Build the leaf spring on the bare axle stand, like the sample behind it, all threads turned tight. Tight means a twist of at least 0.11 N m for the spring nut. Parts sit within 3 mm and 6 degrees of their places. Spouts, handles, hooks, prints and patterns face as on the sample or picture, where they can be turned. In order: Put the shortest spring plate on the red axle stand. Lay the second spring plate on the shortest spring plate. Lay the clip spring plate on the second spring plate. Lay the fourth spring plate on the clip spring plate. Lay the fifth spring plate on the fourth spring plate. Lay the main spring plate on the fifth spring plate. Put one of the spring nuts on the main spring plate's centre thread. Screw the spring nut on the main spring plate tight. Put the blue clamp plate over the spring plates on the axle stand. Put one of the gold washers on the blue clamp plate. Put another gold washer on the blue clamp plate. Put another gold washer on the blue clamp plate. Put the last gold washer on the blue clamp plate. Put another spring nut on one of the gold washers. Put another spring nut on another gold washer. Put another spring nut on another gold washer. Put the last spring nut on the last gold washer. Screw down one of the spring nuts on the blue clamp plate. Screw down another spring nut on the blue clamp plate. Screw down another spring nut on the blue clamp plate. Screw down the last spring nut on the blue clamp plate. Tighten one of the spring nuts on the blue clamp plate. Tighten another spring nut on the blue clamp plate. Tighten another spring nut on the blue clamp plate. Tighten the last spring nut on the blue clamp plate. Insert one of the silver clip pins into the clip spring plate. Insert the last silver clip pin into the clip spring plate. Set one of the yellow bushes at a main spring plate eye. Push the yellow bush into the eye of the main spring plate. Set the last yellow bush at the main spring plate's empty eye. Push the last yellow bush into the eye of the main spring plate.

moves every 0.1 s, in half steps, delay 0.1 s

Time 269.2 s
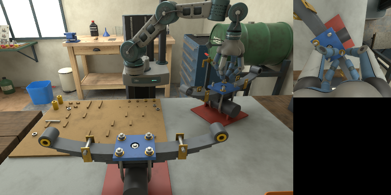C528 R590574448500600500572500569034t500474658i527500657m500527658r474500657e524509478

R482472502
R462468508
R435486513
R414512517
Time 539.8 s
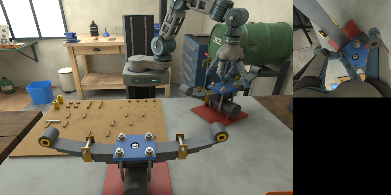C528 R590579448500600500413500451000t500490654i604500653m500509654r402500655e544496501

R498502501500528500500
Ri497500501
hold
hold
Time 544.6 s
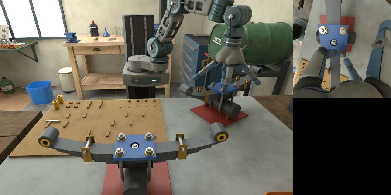C528 R581577426500600501476501403021t500480657i624500638m500520657r376500638e539500484

R500512500
hold
hold
hold
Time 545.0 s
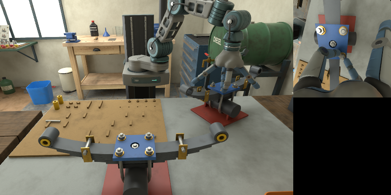C528 R581580426500600501476501403021t500480657i624500638m500520657r376500638e539500483

hold
Rt500505500m500495500
hold
Rt500505500
Rt500500499m500495500
Rt500512493i499500501m500482490r502500502
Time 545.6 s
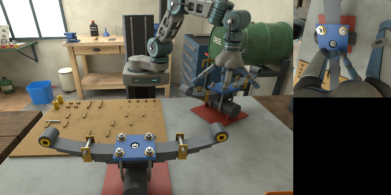C528 R581580426500600501476501403014t500483658i624500638m500517658r376500638e539500483

Rt500524485i496500504m500465475r505500504
Rt500533476i493500506m500455459r507500506
Rt500531478i493500506m500457461r507500506
Rt500528480i493500506m500459463r507500505
Ri493500505m500463466r507500505
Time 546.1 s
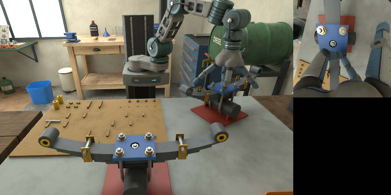C528 R581579426500600500476500403000t500490653i618500643m500509654r382500643e539500483

R498506501500500500500i493500505r507500505
Ri494500504r507500505
Ri493500504r507500505
Ri494500504r507500504
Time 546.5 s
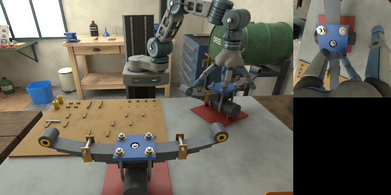C528 R581579426501600500476500403000t500490654i611500649m500509654r390500649e539500484

R500502500i494500504
R500502500501516502500i494500503e508504505
R500502500500544500500i498500501r504500502
R498502501500564500500r505500502
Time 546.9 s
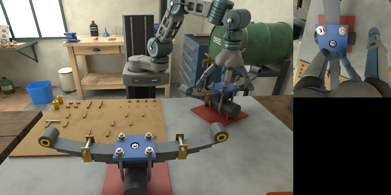C528 R581579426500600500472501404000t500490654i604500653m500509654r396500653e540500484

R500502500500570500500i498500501r505500502
R500502500500556500500
R500502500500528500500
hold
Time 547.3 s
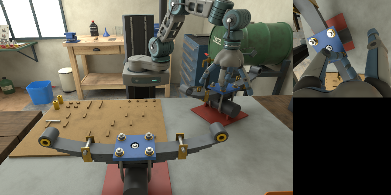C528 R581579426500600500433500425000t500490654i602500654m500509654r402500655e541500485

hold
R500502500500520500500
R500502500500540500500
R500502500500548500500
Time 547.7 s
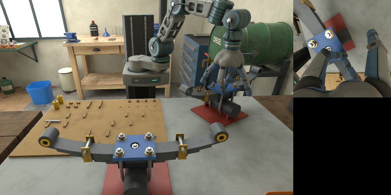C528 R581579426500600500428500431000t500490654i601500655m500509654r402500655e541500485

R500502500500546500500
R500502500500530500500
hold
hold
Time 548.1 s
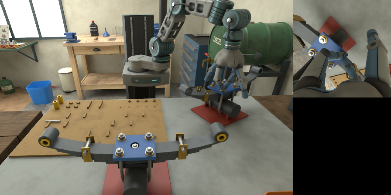C528 R581579426500600500411500454000t500490653i601500655m500510655r402500655e541501486

R497504499502516499500
R497504499502526499500
R497504499502520499500
hold
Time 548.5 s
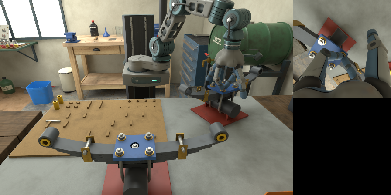C528 R581579426500600500407500463001t500490653i601500655m500510655r402500655e542501486

hold
Rt500525482i499500500
Rt500517489i505500497m500470476r494500497
Rt500502498i514500491m500491493r483500490
Rt500491504i515500491m500507502r479500487
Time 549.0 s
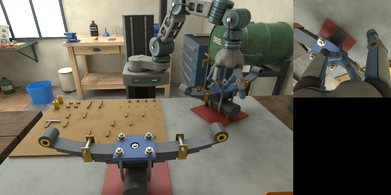C528 R581579426501600500406500466001t500490653i601500654m500510655r401500655e542501486

Rt500489504i514500490m500510502r481500487
Rt500489505i513500490m500512504r487500490
R500500500t500492503i510500492m500510503
R500488500t500498501m500503501
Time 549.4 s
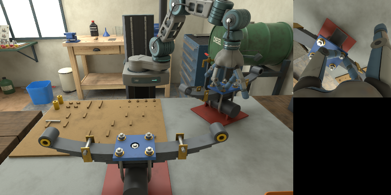C528 R581579426501600500406501467019t500481657i617500644m500518657r380500641e541501486

R500478500t500501499m500499500
R500476500r499500499
R500480500t500502499
R500488500
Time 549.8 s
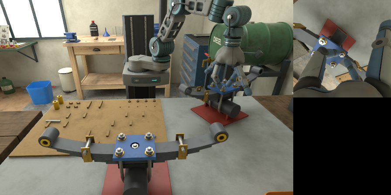C528 R581576426501600500406501467023t500479658i624500638m500521658r376500638e541500486

hold
hold
hold
hold
R490498514500496500500
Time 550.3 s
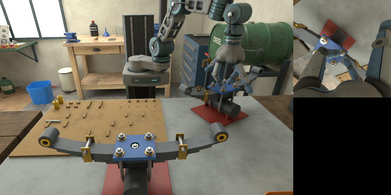C528 R581574426501600500406501467021t500480657i624500638m500520658r376500638e541500486

R482498531501488502500
R474498545498474501500
R471500552500462500500
R475500547500456500500
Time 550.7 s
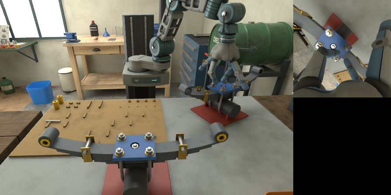C528 R577574433501600500411500454021t500480657i624500638m500520658r376500638e538497492

R481500534501458502500
R490500518501474502500
hold
hold
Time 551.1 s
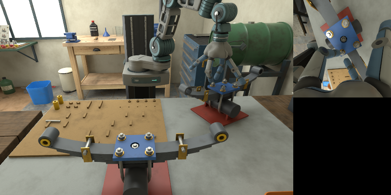C528 R574574440500600500425500434021t500480657i624500638m500520658r376500638e534493498

hold
R500500500500500500500
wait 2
R500514500500498500500
R500526500e509506499
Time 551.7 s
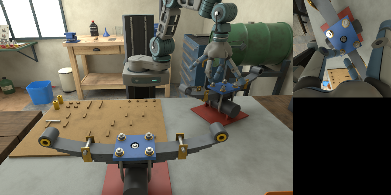C528 R574574439500600500425500434021t500480657i624500638m500520658r376500638e534493498

R500528500
R500520500
R499512498
R499504498
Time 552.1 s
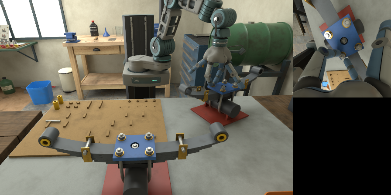C528 R574579439500600500425500433021t500480657i624500638m500520658r376500638e536494498

hold
hold
Rt500505500m500494500
hold
Rt500505500
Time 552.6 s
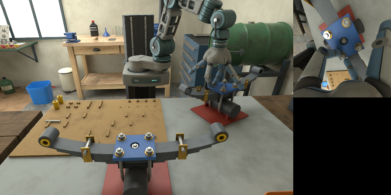C528 R574580439500600500425500433020t500481657i624500638m500519658r376500638e536494498

Rt500499500m500494500
Rt500513493i498500501m500481489r503500502
Rt500525484i495500504m500464474r506500505
Rt500534475i493500506m500455458r507500506
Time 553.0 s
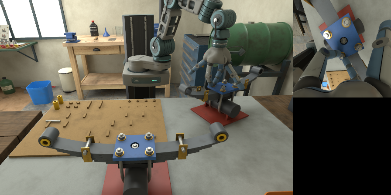C528 R574580439500600500425500433010t500484657i622500640m500513658r378500640e536494498

Rt500532476i493500505r507500505
Rt500529480i493500505m500457461r507500505
Ri493500505m500462465r507500505
Ri493500505r507500505
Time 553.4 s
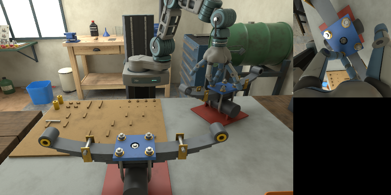C528 R574579439500600500425500433000t500489654i615500645m500508654r386500645e536494498

Ri493500505r507500504
R498504501i493500505r507500504
R500502500500504500500i493500504r507500504
R500502500501528502500i492500504
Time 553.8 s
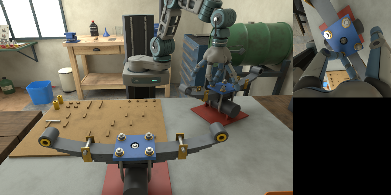C528 R574579439500600500425500434000t500490654i607500651m500508654r394500650e536494498

R500502500501556502500i493500504m500462464r504500503
R498502501500568500500i494500503r504500503
R498502501500566500500r505500503
R500502500500542500500
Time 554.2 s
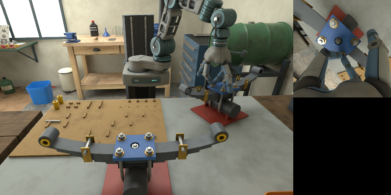C528 R574579439500600500406500467000t500490654i599500655m500508654r399500654e537494498

R500502500500516500500
hold
hold
R500502500500518500500
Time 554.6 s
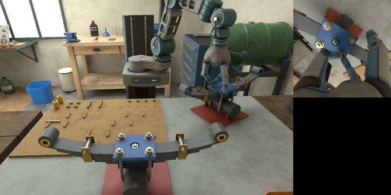C528 R574579439500600500402500480000t500490654i598500655m500508654r402500655e537495498

R500502500500538500500
R500502500500548500500
R500502500500544500500
R500502500500528500500
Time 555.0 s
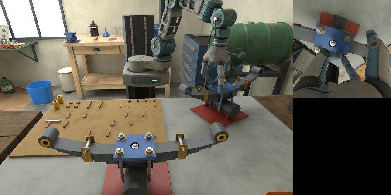C528 R574579439500600500400500506000t500490654i598500655m500508654r402500655e537495499

hold
hold
R500502500500524500500
R500502500500542500500
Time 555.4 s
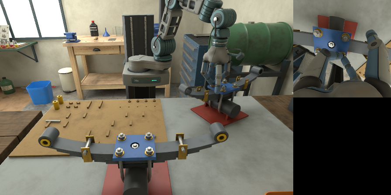C528 R574579439500600500402500520000t500490654i598500655m500508654r402500655e538495499

R500502500500532500500
hold
hold
R499502498500502500500t500526481m500463465
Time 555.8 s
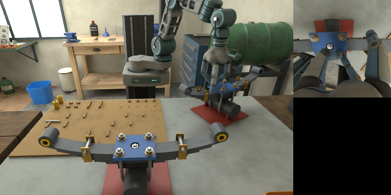C528 R574579439500600500406500533000t500490654i598500655m500508654r402500655e538495499

Rt500518488i506500497m500472477r494500497
Rt500503498i518500490m500493494r484500490
Rt500492503m500510502r481500488
Rt500490504i517500488m500513504r482500488
Rt500488505i510500492m500515505r486500489
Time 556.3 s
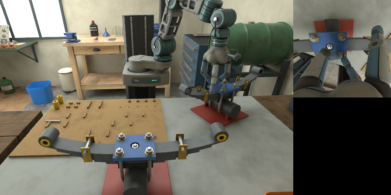C528 R574579439500600500406500534003t500489654i613500647m500511654r387500647e538495499

R500502500t500490503i507500494
R500490500t500497501i506500495m500503501
R500478500t500501499m500499499
R500474500t500503499m500498499
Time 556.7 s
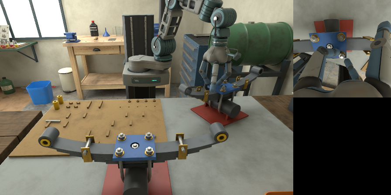C528 R573578439500600500406500534026t500477658i622500640m500522658r376500638e538495500

R500478500
R500488500
hold
hold
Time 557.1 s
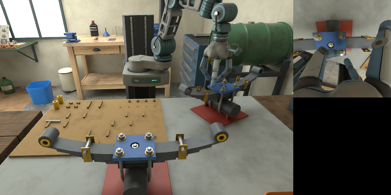C528 R574574439500600500406500534022t500480657i624500639m500521657r376500638e537494500

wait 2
R515498497500488500500
R533498496500472500500
R542500495500446500500
R545500492500422500500
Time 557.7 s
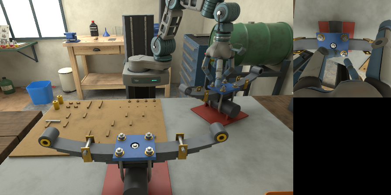C528 R577574439500600500403500525022t500480657i624500638m500521657r376500638e539495499

R551500491500410500500
R558500491502408499500
R554500491502408499500
R545500492499408498500
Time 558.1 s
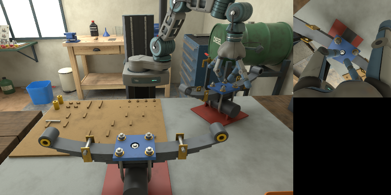C528 R588574437500600501407500463022t500480657i624500638m500521657r376500638e544499493

R537500495499408498500e519516485
R531500497499414498500e517514486
R519500497500446500500e511508491
R505500497500480500500e502502496
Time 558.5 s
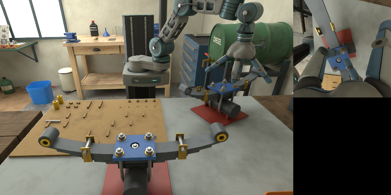C528 R597574436500600500451500413022t500480657i624500638m500521657r376500638e548502488

hold
hold
hold
hold
hold
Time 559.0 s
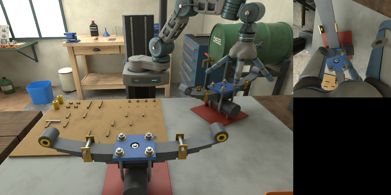C528 R597574435500600500459500409022t500480657i624500638m500521657r376500638e548503488

R500514500500498500500
R499526498500494500500
R499528498
R498520501
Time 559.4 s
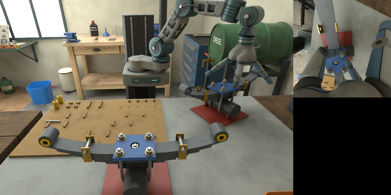C528 R597578435500600500461500408022t500480657i624500638m500521657r376500638e549503487

R498512501
hold
hold
hold
Rt500505500m500495500
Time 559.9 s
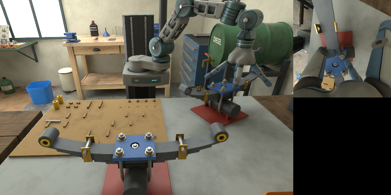C528 R597580435500600500461500408022t500480657i624500638m500521657r376500638e549503487

hold
Rt500505500m500495500
Rt500500499m500495500
Rt500507497m500491496
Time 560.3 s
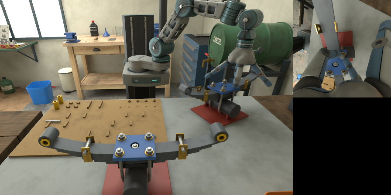C528 R597579435500600500461500408014t500483658i624500638m500517658r376500638e549503487

Rt500519489i497500502m500473482r503500503
Rt500530480i494500505m500459466r506500505
Rt500532476i493500506m500456460r507500506
Rt500530479i493500505m500459464r507500506
Ri493500505r507500505
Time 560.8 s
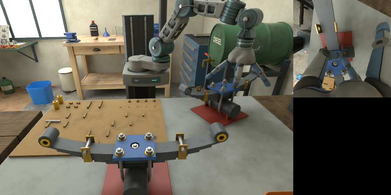C528 R597579435500600500461500408000t500490654i618500643m500509654r381500643e549503487

Ri493500505m500463466r507500505
Ri493500505r507500505
Ri493500505r507500505
Ri493500504r507500505
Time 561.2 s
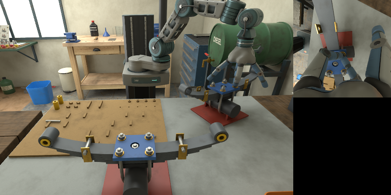C528 R597579435500600500461500408000t500490654i610500649m500509654r389500649e549503487

R498504501i493500504
R500502500500504500500i493500504r502500501
R500502500500528500500i493500504r498500499
R500502500500556500500
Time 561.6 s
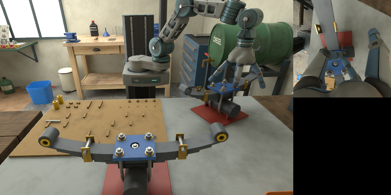C528 R597579435500600500458500409000t500490654i602500654m500509654r395500653e548503488

R500502500502568499500r500500499
R500500500500566500500r499500499
R500500500500542500500
R500500500500516500500i499500500r504500502
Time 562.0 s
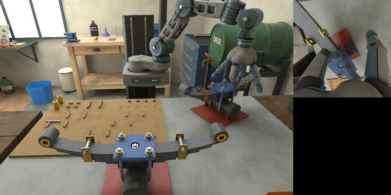C528 R597579435500600500422500437000t500490654i598500656m500509654r393500651e549503488

hold
hold
R500500500500520500500r505500502
R500500500500540500500
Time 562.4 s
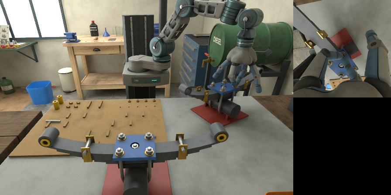C528 R597579435500600500420500440000t500490654i597500656m500509654r397500653e549503488

R500500500500548500500r505500502
R500500500500546500500
R500500500500530500500
hold
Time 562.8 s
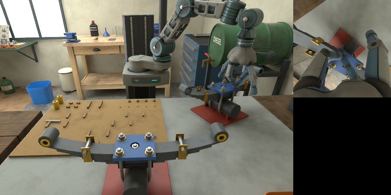C528 R597579435500600500405500468000t500490654i597500656m500509654r402500655e550504489

hold
R500502500500514500500
R500502500500526500500
R500502500500522500500
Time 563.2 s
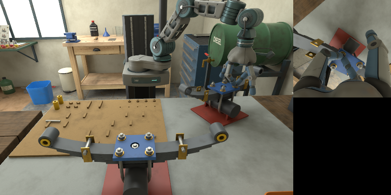C528 R597579435500600500403500475000t500490654i597500656m500509654r402500655e550504489

hold
hold
Rt500525481m500463466
Rt500518488i507500497m500472478r493500497
Rt500503498i518500490m500492495r482500490
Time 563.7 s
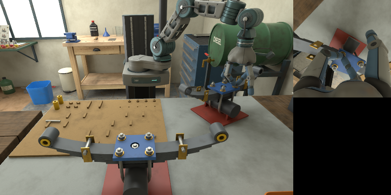C528 R597579435500600500402500481000t500490654i598500655m500509654r401500655e550504489

Rt500491503i516500490m500509503r479500487
Rt500489504i514500490m500512504
R500502500t500488504i511500492m500514504r490500492
R500500500i511500491m500511503r493500494
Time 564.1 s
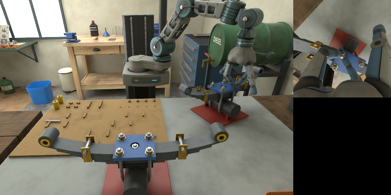C528 R597579435500600500402500482015t500482657i615500646m500516656r382500644e550504489

R498488501t500499500m500503501r495500495
R498478501m500499500
R499476498t500502500
R499480498
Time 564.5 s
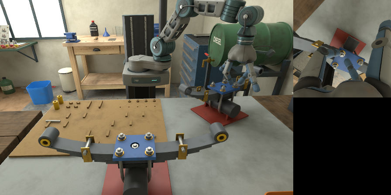C528 R597576435500600500402500482024t500479658i624500638m500522658r376500639e550503489

R500488500t500501500
Rm500499500
hold
R500500500
hold
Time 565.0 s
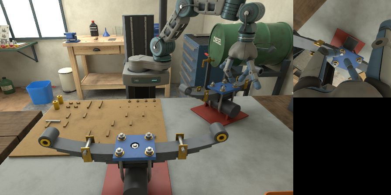C528 R597574435500600500402500482021t500480658i624500638m500520658r376500638e550503489

hold
R493500512500490500500
R488500522500476500500
R485498531500452500500
R481498534500432500500
